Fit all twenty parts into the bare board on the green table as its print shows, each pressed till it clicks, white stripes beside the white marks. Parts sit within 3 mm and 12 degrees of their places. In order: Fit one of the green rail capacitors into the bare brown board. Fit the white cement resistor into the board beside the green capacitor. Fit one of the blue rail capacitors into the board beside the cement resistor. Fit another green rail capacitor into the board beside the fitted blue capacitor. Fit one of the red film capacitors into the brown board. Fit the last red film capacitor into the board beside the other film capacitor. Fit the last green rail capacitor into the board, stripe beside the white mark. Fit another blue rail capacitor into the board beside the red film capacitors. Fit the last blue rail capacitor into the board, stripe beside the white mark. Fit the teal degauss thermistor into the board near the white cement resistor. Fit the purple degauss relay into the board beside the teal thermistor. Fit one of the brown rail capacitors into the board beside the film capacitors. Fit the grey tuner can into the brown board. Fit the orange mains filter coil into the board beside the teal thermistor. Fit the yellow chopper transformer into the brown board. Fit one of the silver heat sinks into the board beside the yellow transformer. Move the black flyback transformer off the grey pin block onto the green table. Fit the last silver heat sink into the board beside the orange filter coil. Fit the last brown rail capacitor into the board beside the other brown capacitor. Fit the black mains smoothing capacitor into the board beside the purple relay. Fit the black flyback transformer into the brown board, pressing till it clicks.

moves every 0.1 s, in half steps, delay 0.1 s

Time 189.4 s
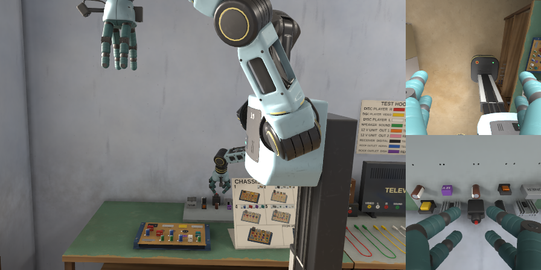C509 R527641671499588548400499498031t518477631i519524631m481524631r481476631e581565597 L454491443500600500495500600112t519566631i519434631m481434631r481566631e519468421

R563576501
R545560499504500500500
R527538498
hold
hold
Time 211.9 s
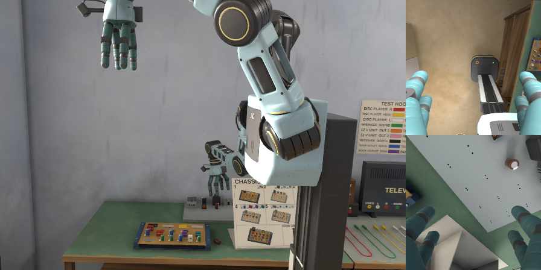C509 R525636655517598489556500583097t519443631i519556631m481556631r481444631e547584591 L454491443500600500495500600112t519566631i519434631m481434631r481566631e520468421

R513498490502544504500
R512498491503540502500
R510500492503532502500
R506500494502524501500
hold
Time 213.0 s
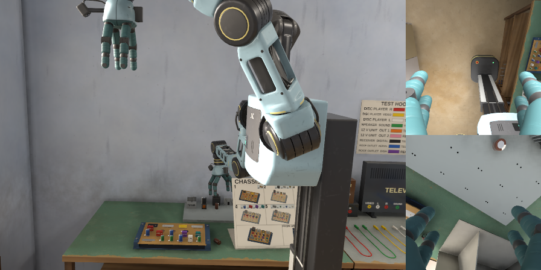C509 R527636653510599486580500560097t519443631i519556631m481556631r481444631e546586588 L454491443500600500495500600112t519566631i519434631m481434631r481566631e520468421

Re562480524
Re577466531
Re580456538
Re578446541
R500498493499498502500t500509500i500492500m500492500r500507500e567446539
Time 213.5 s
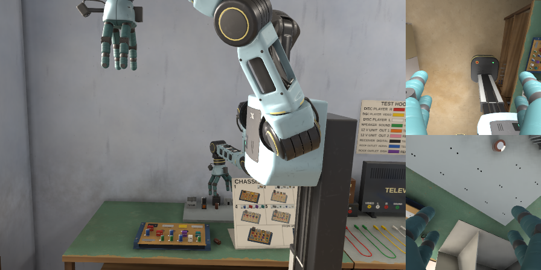C509 R527636653511599487580499560097t519443631i519556631m481556631r481444631e557582593 L454491443500600500495500600112t519566631i519434631m481434631r481566631e520468421

R494500480501496503500t500513500i500488500m500489500r500511500e550464521
R485500463501494503500t500512500i500489500m500489500r500511500
R476500440501490503500t500512500i500489500m500489500r500511500
R468502422501486503500t500512500i500489500m500489500r500511500
R468504407502482504500t500512500i500489500m500489500r500511500
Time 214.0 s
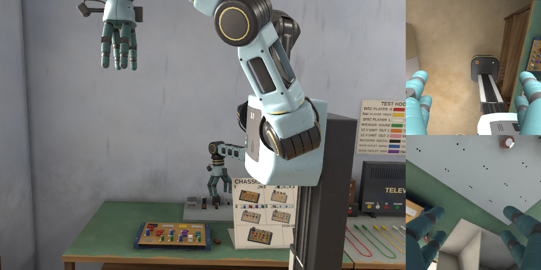C509 R525636649511599488578499563071t519458631i519545631m481544631r481455631e567576596 L454491444500600500495500600112t519566631i519434631m481434631r481566631e520468421

R469506398502480504500t500512500i500488500m500489500r500511500
R473510394502480504500t500511500i500488500m500488500r500512500
R477512392501480503500t500505500i500488500m500488500r500512500
R482516392501480503500t500504500i500494500m500494500r500506500e533512454
R487518391501478503500t500501500m500497499r500503499
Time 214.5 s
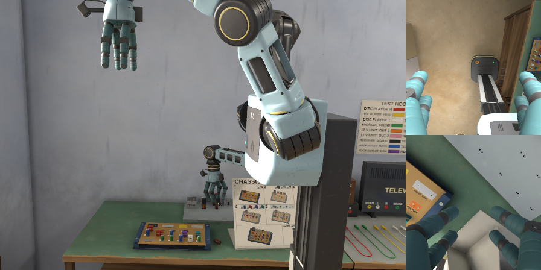C509 R519638631510599491570499572039t519474631i519530631m481530632r481470632e573580586 L454491443500600500495500600112t519566631i519434631m481434631r481566631e520468421

R492522392501478506500t500509497i500488496m500488496r500513496
R498528393501478506500t500502500i500496499m500496499r500505499
R504534394500478504500t500499500i500499500m500500501r500500501
R509540398501476503500t500497501i500504501
R515548403501476503500t500498501i500503501m500503501r500497501
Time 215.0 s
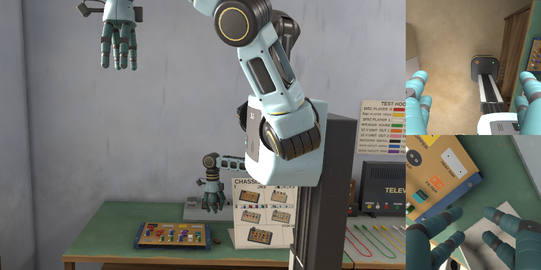C509 R517643608509599495557499582025t519479630i519520630m481520630r481480630e580582576 L454491443500600500495500600112t519566631i519434631m481434631r481566631e519468421

R520554411501476506500e531496446
R524562423501480506500
R527564437501486503500
R526558455499492502500
R522544471
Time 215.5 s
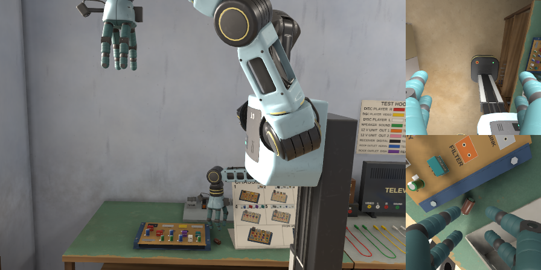C509 R521654591507600497544499590030t519477631i519523631m481523631r481477631e586581567 L454491443500600500495500600112t519566631i519434631m481434631r481566631e519468421

R514528485
hold
hold
hold
hold
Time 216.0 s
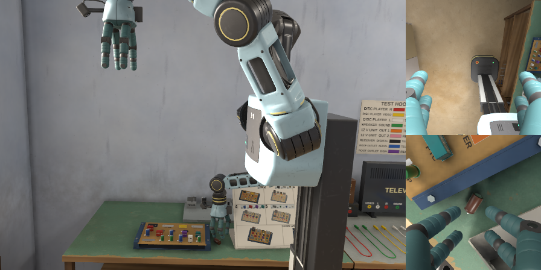C509 R523660587507600496542500591030t519477631i519523631m481523631r481477631e587581564 L454491443500600500495500600112t519566631i519434631m481434631r481566631e519468421

R504510500502500504500
R507522500505500508500
R507534500
R506540499
R503538499
R502532501
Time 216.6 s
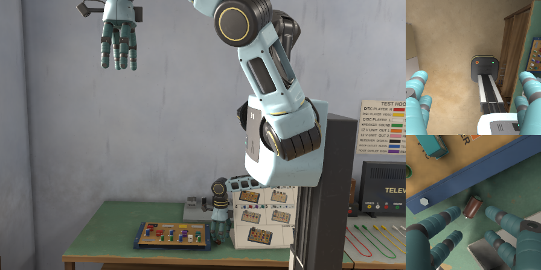C509 R524665587504600498543500590030t519477631i519523631m481523631r481477631e588581563 L454491443500600500495500600112t519566631i519434631m481434631r481566631e519468421

R502520501
hold
hold
Rt500506500i500495500m500495500r500506500
hold
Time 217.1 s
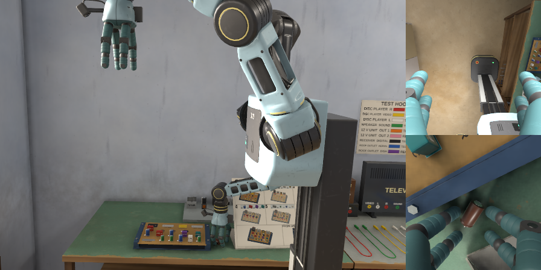C509 R524669587504600498542500591030t519477631i519523631m481523631r481477631e586582562 L454491443500600500495500600112t519566631i519434631m481434631r481566631e519468421

Rt500506500i500495500m500495500
Rt500506500i500495500m500495500r500506500
Rt500506500i500495500m500495500r500506500
Rt500501500i500499500m500495500r500506500
Rt500500499m500495500r500506500
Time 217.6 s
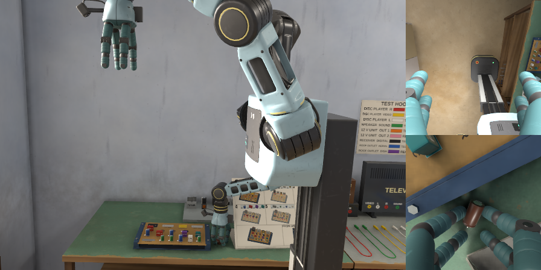C509 R524669587504600498542500591018t519484632i519518631m481517631r481484631e586582562 L454491443500600500495500600112t519566631i519434631m481434631r481566631e519468421

Ri500500499m500495500r500506500
Rm500495500r500506500
Rm500495500r500506500
Rm500495500
Ri500499500m500499500r500501500
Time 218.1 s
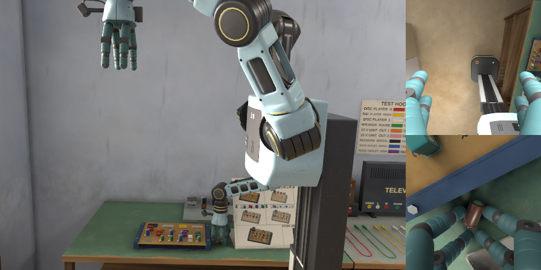C509 R524669587504600498542500591019t519484631i519519631m481509631r481494631e586582562 L454491443500600500495500600112t519566631i519434631m481434631r481566631e519468421

Rt500504499i500494498m500495497r500506497
Rt500506498i500491497m500492496r500509495
hold
Rt500505498i500492498
hold
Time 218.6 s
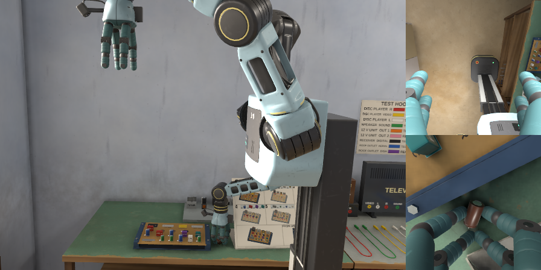C509 R524669587504600498542500591016t519485631i519517630m481508631r481496631e586582562 L454491443500600500495500600112t519566631i519434631m481434631r481566631e519468421

hold
R498484499
R497466498
R491440499
R490424501500498500500e516484512
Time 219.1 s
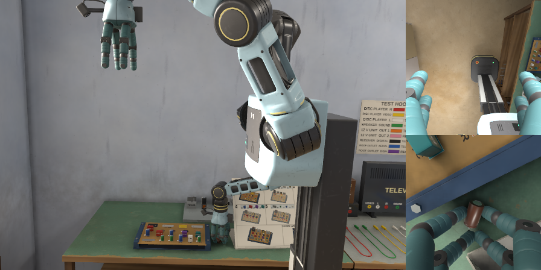C509 R524667587504600498542500591016t519485630i519517631m481508631r481496631e587582562 L454491443500600500495500600112t519566631i519434631m481434631r481566631e519468421

R490426508500486500500
R491436518500474500500
R493452526500462500500
R494462532500454500500
R496472537500450500500
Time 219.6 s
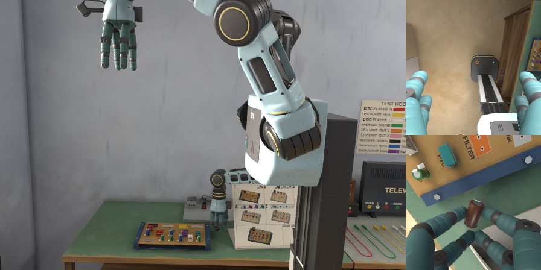C509 R521654590504600499532500595016t519485630i519517631m481508631r481496631e589578567 L454491443500600500495500600112t519566631i519434631m481434631r481566631e519468421

R496476540500450500500
R497480543500450500500
R496484545500452500500
R495486546500452500500
R492488547500450500500
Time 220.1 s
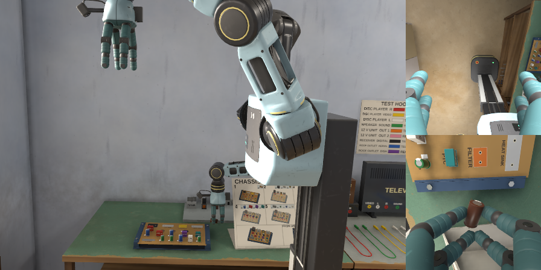C509 R520649598504600501498499600016t519485630i519517631m481508631r481496631e589574578 L454491443500600500495500600112t519566631i519434631m481434631r481566631e519468421

R490490550500450500500
R490492550500450500500
R487492551500450500500
R485494552500450500500
R485496552500452500500
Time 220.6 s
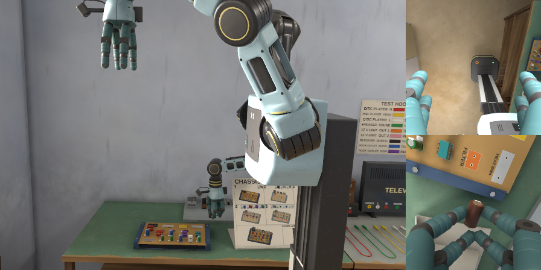C509 R518648608504600502464500593016t519485630i519517631m481508631r481496631e586570588 L454491443500600500495500600112t519566631i519434631m481434631r481566631e519468421

R482496552502452501500e475476548
R481498554502452501500
R481498554502450501500
R480502556500450500500
R478502555500450500500
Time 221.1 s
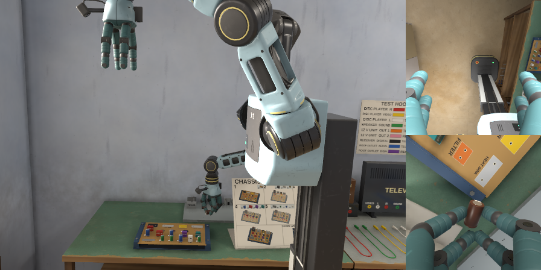C509 R513647619503600503434500575016t519485630i519517631m481508631r481496631e581566597 L454491443500600500495500600112t519566631i519434631m481434631r481566631e519468421

R477504556500450500500
R477504556502450501500
R476506558502450501500
R476508558502450501500
R476510558500452500500
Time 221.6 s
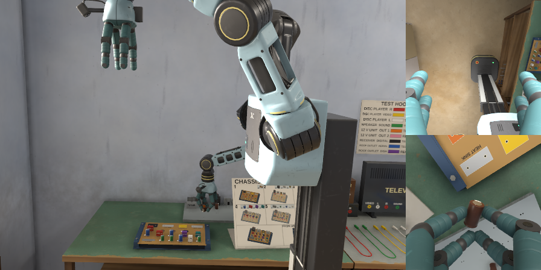C509 R508649630502600504412500548016t519485630i519517631m481508631r481496631e573563604 L454491443500600500495500600112t519566631i519434631m481434631r481566631e520468421

R475514560500452500500
R474516561500450500500
R471520562502450501500
R471522562502450501500
R474528561502452501500
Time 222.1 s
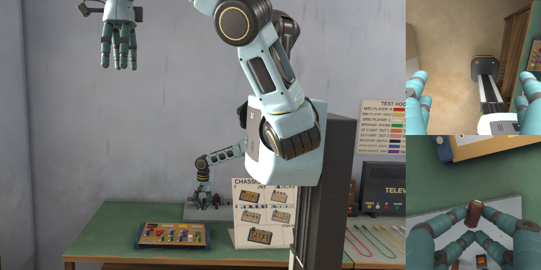C509 R502652643501600504401500515016t519485630i519517631m481508631r481496631e562562609 L454491443500600500495500600112t519566631i519434631m481434631r481566631e520468420

R475530555502456501500
R480532548502460501500
R484530537502468501500
R489528526502474501500
R494518513
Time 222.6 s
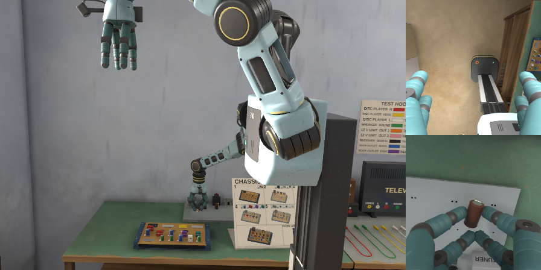C509 R497659654499600504401500485016t519485630i519517631m481508631r481496631e549566609 L454491443500600500495500600112t519566631i519434631m481434631r481566631e520468420

hold
hold
R501498498
hold
hold
R499500497500506500500
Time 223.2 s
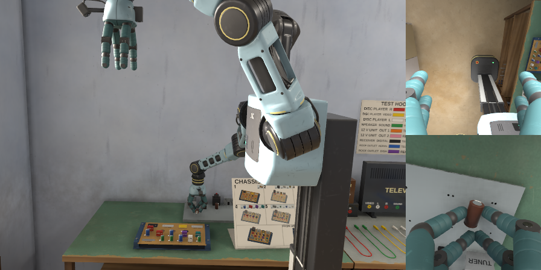C509 R496661656499600504402500478016t519485630i519517631m481508631r481496631e545567608 L454491443500600500495500600112t519566631i519434631m481434631r481566631e520468420

R497500493500514500500
R495502492500524500500
R494504491500530500500
R494510491500532500500
R495514492500528500500
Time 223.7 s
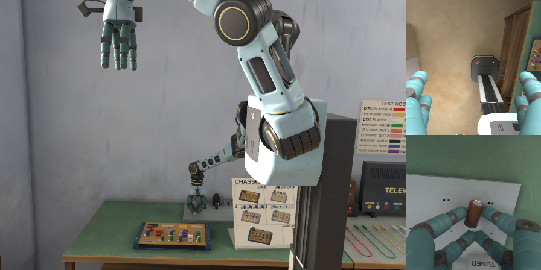C509 R495662655499600504400500491016t519485630i519517631m481508631r481496631e544568608 L454491443500600500495500600112t519566631i519434631m481434631r481566631e520468420

R499518494500520500500
R500520496
R501516498
R501510498t500503499i500494498m500494497r500506497
Rt500501499i500498499m500498499r500502499
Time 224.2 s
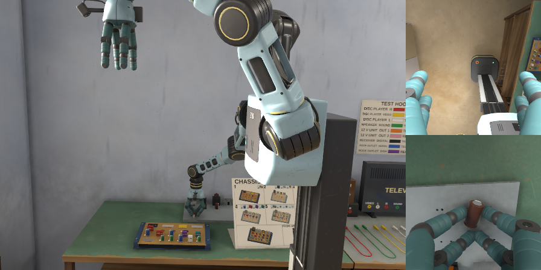C509 R494666654500600504400500502016t519485630i519517631m481508631r481496631e540570605 L454491443500600500495500600112t519566631i519434631m481434631r481566631e520468420

Rt500499500i500501500m500501500r500499500
Rt500497500i500503500m500503500r500497500
Rt500495500i500505500m500505500r500495500
Rt500492500i500508500m500512500r500485500
Rt500496500i500503500
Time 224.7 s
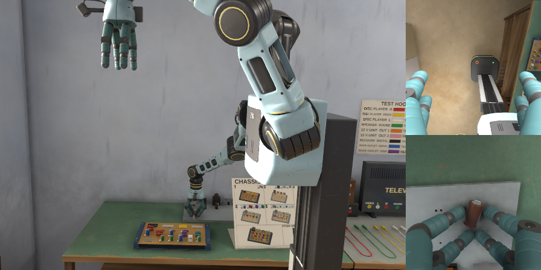C509 R494667654500600504400500502024t519481630i519521631m481512631r481492631e539571605 L454491443500600500495500600112t519566631i519434631m481434631r481566631e520468420

Ri500499500
R504498498503500499500r500495500
R502496497510504499500
R503492495522508499500m500501500
R504490490533512497500
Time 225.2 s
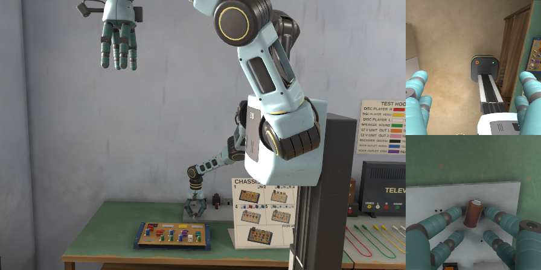C509 R494666654501600507400500503028t519478631i519522631m481521631r481479631e540571605 L454491443500600500495500600112t519566631i519434631m481434631r481566631e520468420

R503490488539514498500
R501492487540516496500
R501492487543516496500
R501494487542518493500
R500494488544516494500
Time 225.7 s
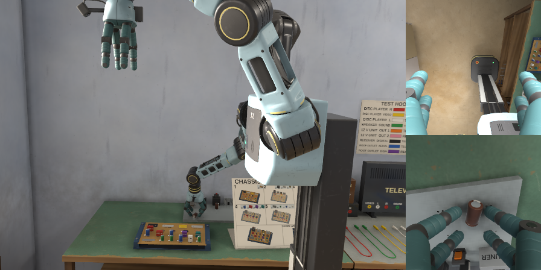C509 R495665653505594533401501513027t519478631i519522631m481521631r481479631e548570606 L454491443500600500495500600112t519566631i519434631m481434631r481566631e520468420

R498494487542518493500
R498494487543516491500
R498496487541516490500
R497496489540514489500
R497496489536514491500
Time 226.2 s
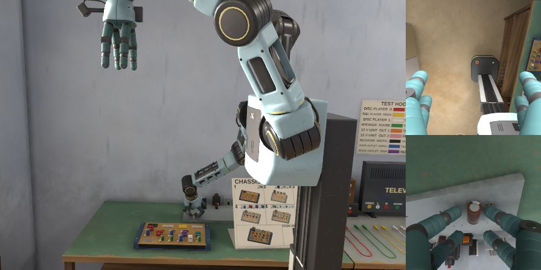C509 R495664652515580557403501525027t519478631i519522631m481521631r481479631e546574602 L454491443500600500495500600112t519566631i519434631m481434631r481566631e520468420

R496498491529512492500
R500498493519508495500
R500498496
hold
hold
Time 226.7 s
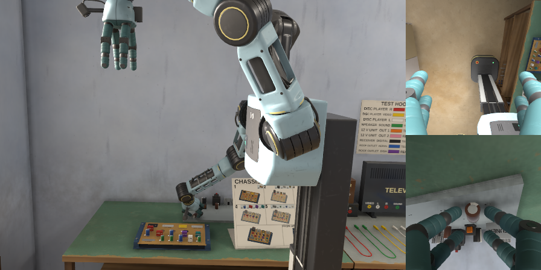C509 R494664651522570568405500531027t519478631i519522631m481521631r481479631e541579598 L454491443500600500495500600112t519566631i519434631m481434631r481566631e520468421

hold
hold
R501500498
R501502498t500504500i500495500m500495500r500505500
hold
Rm500495500r500505500
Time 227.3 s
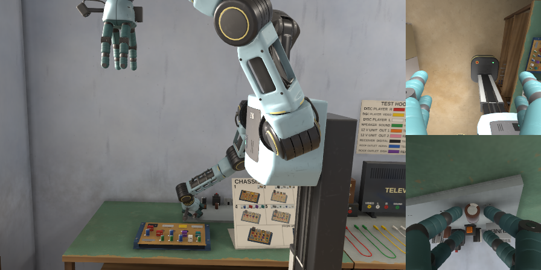C509 R494664651522570568405500531024t519480631i519520631m481520631r481481631e541579597 L454491443500600500495500600112t519566631i519434631m481434631r481566631e520468420

Rt500504501i500495500m500495500r500505500
Ri500495500m500495500r500505500
Rt500504500i500495500m500495500r500505500
R503502499t500501500i500500499m500495500r500505500
Ri500500499m500495500r500505500
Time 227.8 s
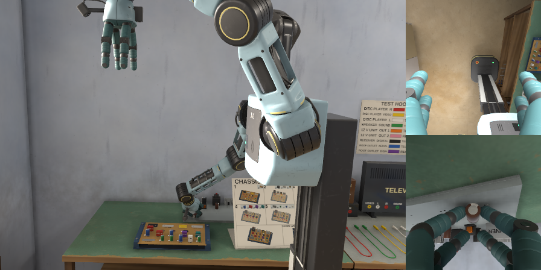C509 R494664650522570568405500531016t518484631i519516631m481512631r481488631e541579597 L454491443500600500495500600112t519566631i519434631m481434631r481566631e520468421

Rm500495500r500505500
Rm500495500r500505500
Rt500501500i500501500m500497500r500503500
Rt500504499i500495499m500496498r500504498
Rt500506498i500492498m500493496r500507496
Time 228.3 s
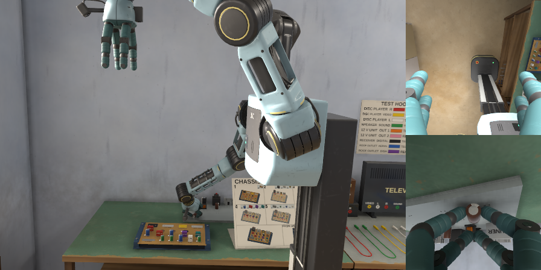C509 R494664650522570568405500531016t518484631i519517631m481507631r481493632e541579597 L454491443500600500495500600112t519566631i519434631m481434631r481566631e520468421

hold
Rt501506498i500491498m500493497r500507497
hold
hold
R503502499
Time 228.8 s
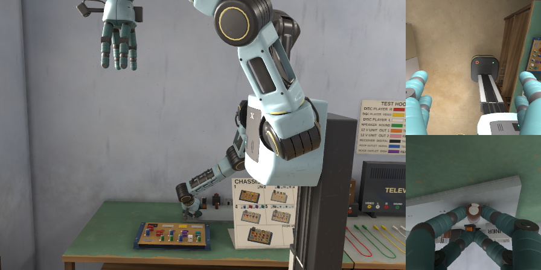C509 R494664650522570568405500531014t519486631i519516631m481506630r481494631e541579597 L454491443500600500495500600112t519566631i519434631m481434631r481566631e520468421

R503504499
hold
R503502499
R502492497497498501500
R501480494494498501500
R502474492486494503500
R504474490477490507500t500503499i500494497m500496498r500504498
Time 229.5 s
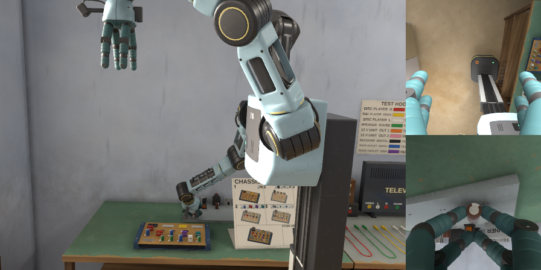C509 R494663650521571567405500530014t519486631i519516631m481506630r481494631e542578598 L453491444500600500495500600112t519566631i519434631m481434631r481566631e520468421

R504478486469486509500i500494498m500497499
R501480479462484512500m500496498e541456540
R499486476458482512500t499504499i501493498m500495498r500505498
R497488475456482510500i501492497m500494497r500506497
R495494474454480509500t500505499i501491497m500493497r500507497
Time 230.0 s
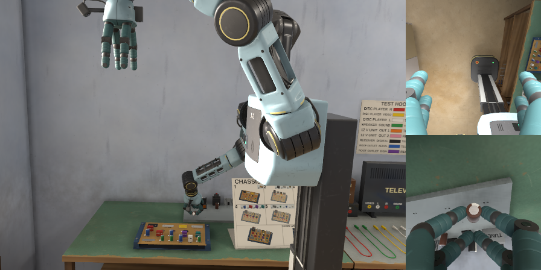C509 R494659646511586550402500521014t519485631i519516631m481506631r481494631e550571605 L454491443500600500495500600112t519566631i519434631m481434631r481566631e520468421

R495498474453480508500t500505498i501491497
R496502476454480507500i501491497
R498506477454482507500i501491497
R499508483457482504500
R496510488460484504500t500504499i501493498m500495498r500506498
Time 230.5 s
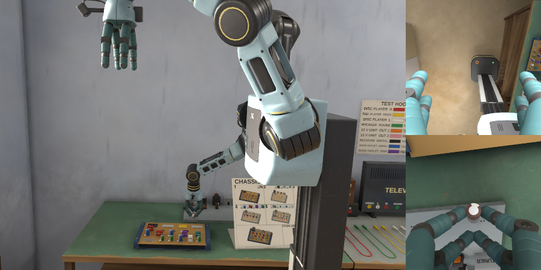C509 R493660641503597525400501508014t518485631i519516631m481506630r481494630e554566609 L454491443500600500495500600112t519566631i519434631m481434631r481566631e520468421

R497510493466486502500t500503499i501495498m500497498r500504498
R498508496471488501500i501495498
Ri501495498
Ri501494498m500496499
R502500497
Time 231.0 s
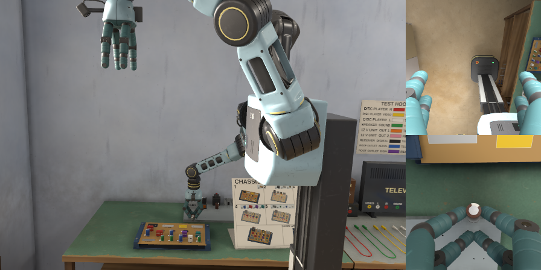C509 R492662640500600501400500498015t518485631i519516631m481507630r481494630e550567608 L454491444500600500495500600112t519566631i519434631m481434631r481566631e520468421

hold
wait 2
R506504499
R506510499
R506514499
R503514499
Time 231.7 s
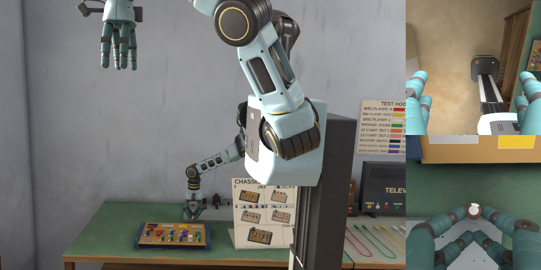C509 R492663640500600501400500498015t518485631i519516631m481507631r481494630e549567608 L454491443500600500495500600112t519566631i519434631m481434631r481566631e520468421

R502508504
R502504508
R503498511
R501494510i501495498r500503499
R502490508i501495498
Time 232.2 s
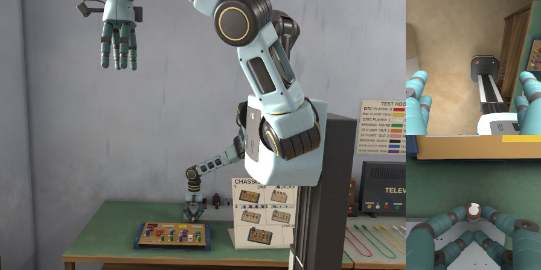C509 R492665641500600500400500498015t518485631i519516631m481507631r481494630e548569607 L454491443500600500495500600112t519566631i519434631m481434631r481566631e520468421

R502490508i501495499m500497499
R503490507t500502500i501495499
R503492507
R503492507
R501492506
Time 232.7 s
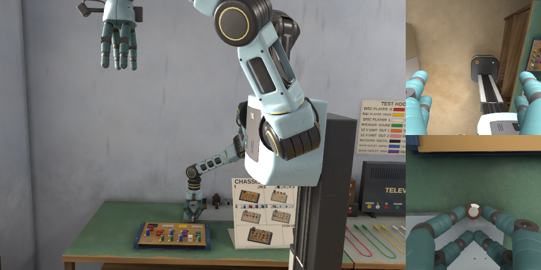C509 R492664642500600501400500498015t518485631i519516631m481507631r481494631e548568608 L454491443500600500495500600112t519566631i519434631m481434631r481566631e520468421

R501492506
R501494506
R503494507506500501500
R501492506512500500500
R502492504519500500500
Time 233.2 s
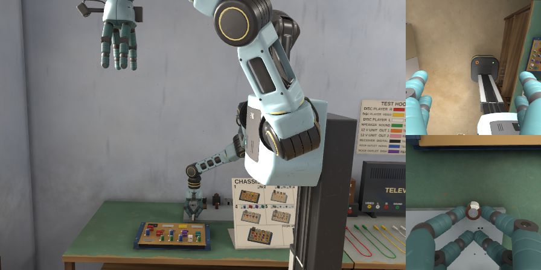C509 R492663644500600501400500498015t518484632i519516631m481507631r481494631e547568608 L454491443500600500495500600112t519566631i519434631m481434631r481566631e520468421

R502492501522500499500
R503494499522500499500
R502494497521500501500
R502494497521500501500
R503496495521500501500
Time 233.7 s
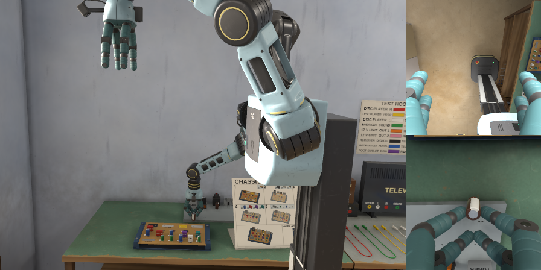C509 R492662645500599515400501498015t518484632i519516631m481507631r481494631e551566609 L454491443500600500495500600112t519566631i519434631m481434631r481566631e520468420

R501496494521500501500
R501496494521498501500
R500496496516500501500
hold
hold
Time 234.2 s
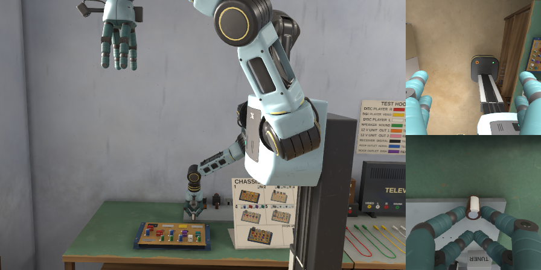C509 R492661645500596528400500498015t518484632i519516631m481507631r481494631e553565609 L454491443500600500495500600112t519566631i519434631m481434631r481566631e520468421

hold
hold
R502496497t500504498i501494498m500496498r500504498
R501492494t500506498i501492497m500493497r500507497
R501482494t500506498i501491497m500492497r500508497
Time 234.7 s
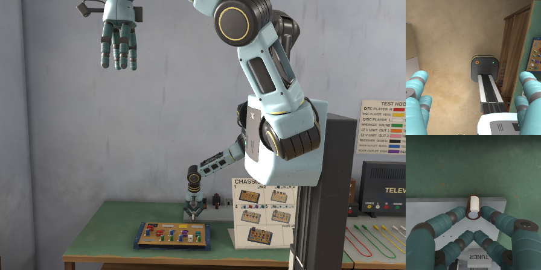C509 R492661645500595530400500498015t518485632i519516631m481507631r481494631e553565609 L454491443500600500495500600112t519566631i519434631m481434631r481566631e520468421

R500474493t500506498i501490497
R492470486500506500500i501491497
R484470476500514500500i501491496
R478476468499526502500i501491496
R477482465497536501500i501491496
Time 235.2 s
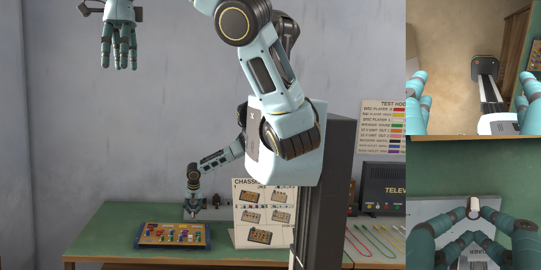C509 R491657643501595530400500501014t518485631i519515631m481506631r481494631e554563610 L454491443500600500495500600112t519566631i519434631m481434631r481566631e520468421

R475486461497544501500i501491497
R476488459497548501500i501491497
R474490458500550500500i501491497
R473490455499550502500t500507498i501490496m500492496r500509496
R472492454499550502500t500506498i501491497r500508496
